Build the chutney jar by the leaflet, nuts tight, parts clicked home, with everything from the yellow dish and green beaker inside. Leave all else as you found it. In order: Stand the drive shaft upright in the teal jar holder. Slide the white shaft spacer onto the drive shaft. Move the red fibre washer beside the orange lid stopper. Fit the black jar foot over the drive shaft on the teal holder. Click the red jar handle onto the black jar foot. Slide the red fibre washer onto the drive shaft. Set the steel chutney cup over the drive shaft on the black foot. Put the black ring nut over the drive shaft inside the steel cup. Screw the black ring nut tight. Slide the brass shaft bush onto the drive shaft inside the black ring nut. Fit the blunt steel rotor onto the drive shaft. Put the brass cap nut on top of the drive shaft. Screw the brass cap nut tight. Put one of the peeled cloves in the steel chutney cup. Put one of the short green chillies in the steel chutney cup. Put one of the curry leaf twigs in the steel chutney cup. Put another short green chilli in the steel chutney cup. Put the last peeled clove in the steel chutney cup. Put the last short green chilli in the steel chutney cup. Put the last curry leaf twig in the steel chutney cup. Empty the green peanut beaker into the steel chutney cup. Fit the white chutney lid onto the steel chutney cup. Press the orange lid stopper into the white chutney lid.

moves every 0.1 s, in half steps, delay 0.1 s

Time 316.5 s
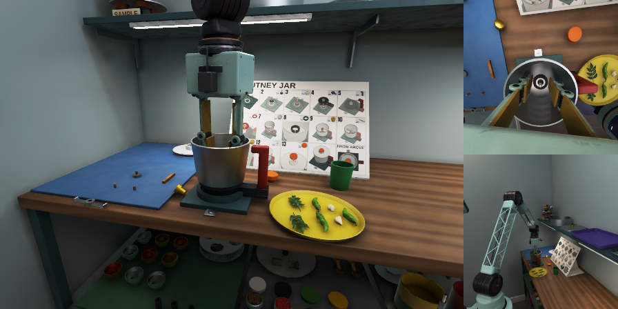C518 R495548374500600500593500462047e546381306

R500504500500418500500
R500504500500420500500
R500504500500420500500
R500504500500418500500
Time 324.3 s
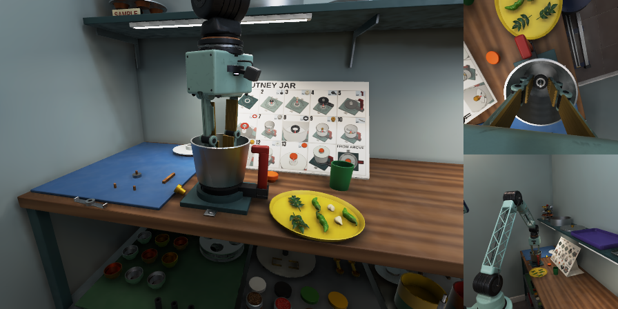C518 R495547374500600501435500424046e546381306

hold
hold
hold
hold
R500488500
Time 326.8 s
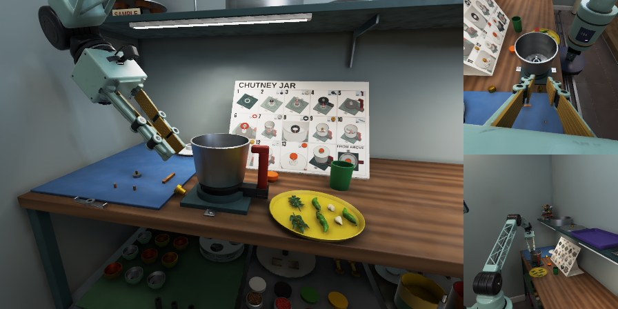C518 R464538377565573481469504405035e496433321

R485558500490490481500
R495550498494492485500
R506532498
R506522498
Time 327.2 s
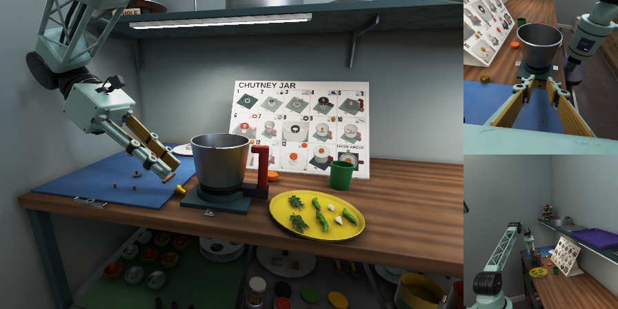C518 R461549378575563481475500403035e485455324

R504508498
R500504500
hold
hold
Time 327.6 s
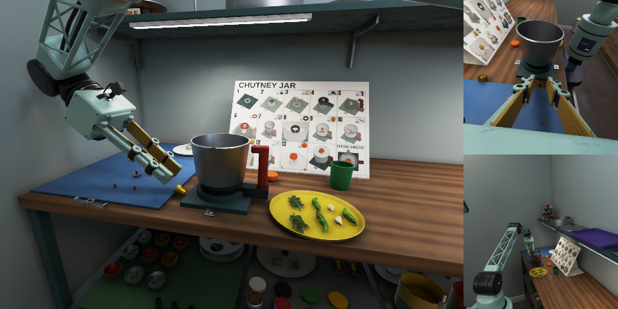C518 R462551377575563481475500403035e485456324

hold
R504506498
R508512499
R512518497
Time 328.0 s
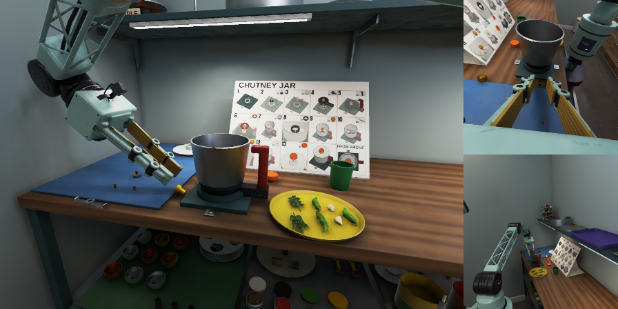C518 R462551377575563481475500403035e485456324

R514522496
R512522497
R510520498
R507514497
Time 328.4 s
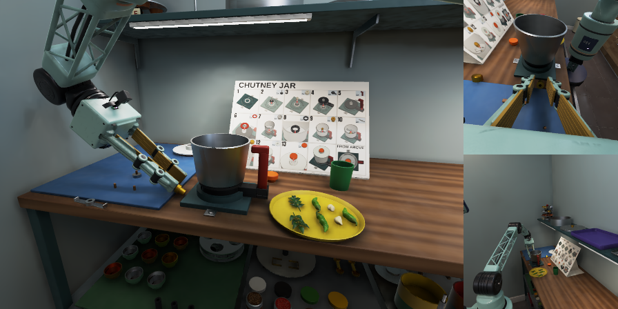C518 R465556376575563481475500403035e486455325

R506508498
hold
hold
hold
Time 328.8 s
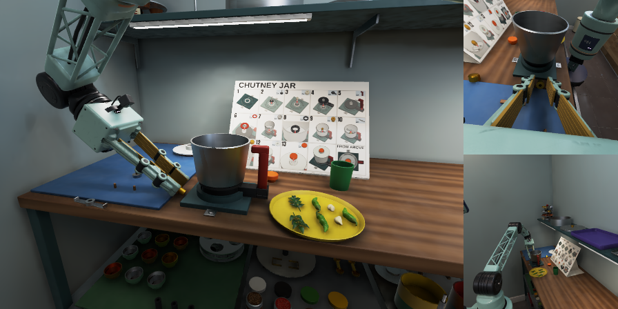C518 R466558376575563481475500403035e486455325

R500500500500500500478
hold
hold
hold
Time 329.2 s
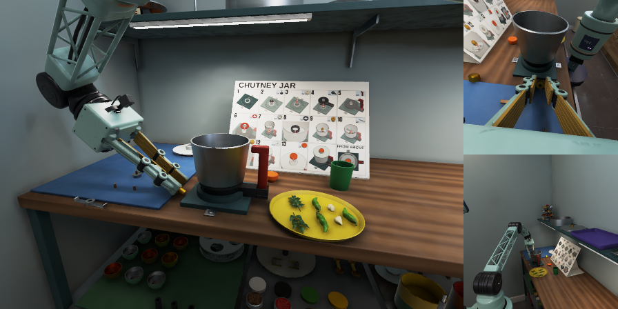C518 R466558376575563481475500403021e486455325

hold
hold
hold
R500500500500500500490
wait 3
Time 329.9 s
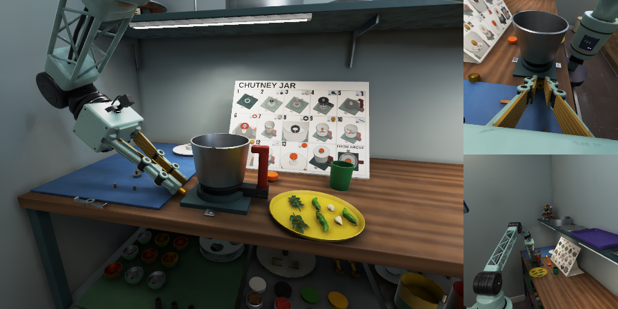C518 R466558376575563481475500403020e486455325

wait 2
R500490500
R500480500501500502500
R500460500501500508500
R498444501504500514500
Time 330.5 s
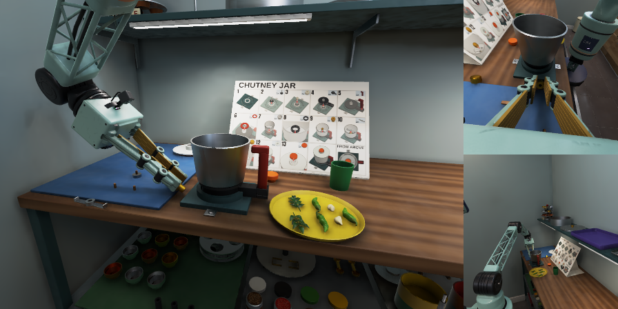C518 R466555376575564481475500403020e486453324

R498430501505500522500
R500426500505500528500
R500424500508500534500
R500424500508500536500
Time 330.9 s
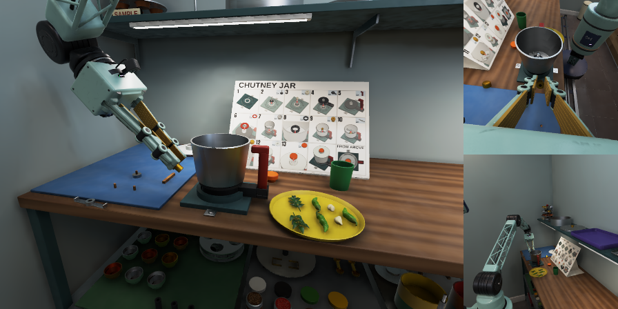C518 R466540376564576484476500403020e494434320

R504426500508500536500
R511432500507502536500
R521442498507502536500
R532452498507500538500
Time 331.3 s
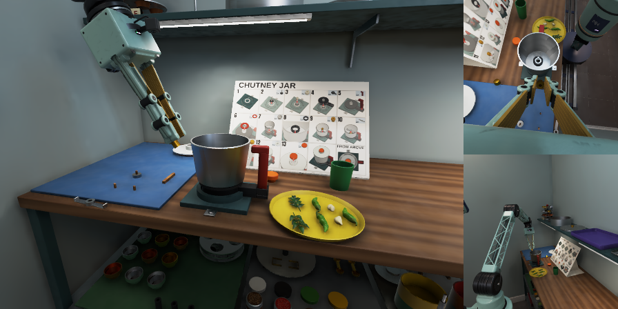C518 R467525376542590490476500403020e511408312

R544464497509500537500
R554472495508500536500
R562484493508500536500
R569492495508500534500
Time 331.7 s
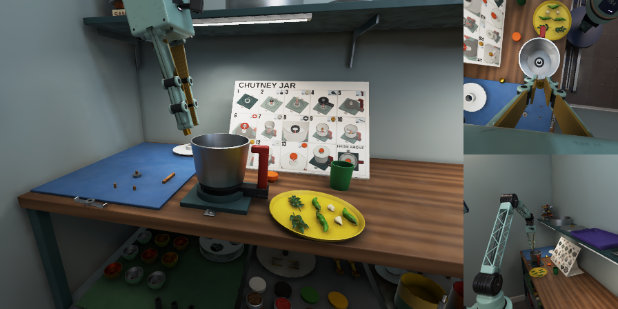C518 R479519375514599497476501403020e539381300

R568502495506500530500
R559512495505500526500
R549524497505500522500
R540532498504500516500
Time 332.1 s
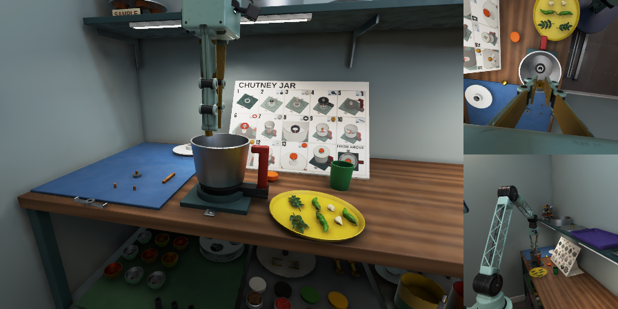C518 R493521374492600502476500403020e557370294

R529536497502500510500
R518538497500500506500
R509536501502500504500
R503532501
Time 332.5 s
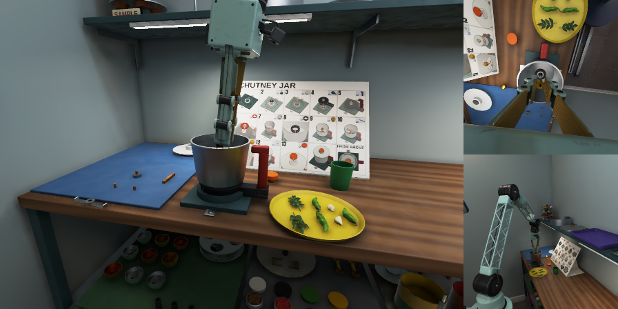C518 R497529373486599503476500403020e560370294

R502522499
R500516500
hold
hold
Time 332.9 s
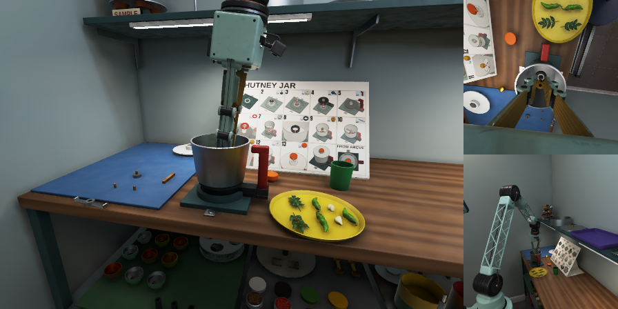C518 R497533373486599504476500403020e559371297

hold
R500500500
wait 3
R500502500
R502506499498500501500
R502512499
